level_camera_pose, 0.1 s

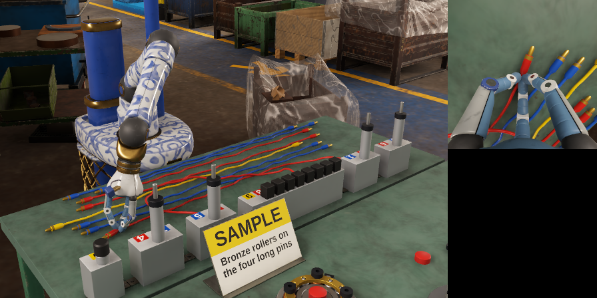R -278 746 1200, -19 96 -19, -69 0 73, 0, tips 0 -11 147, 5 4 148, -5 4 145. Base. Camera 764, 0 40 91, 100 1 0
R430686550481596481431500573000t500500500i500500500m500500500 B500500500

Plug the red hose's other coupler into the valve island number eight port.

R431680550480596481431500573055t500537470i460476451m537477458
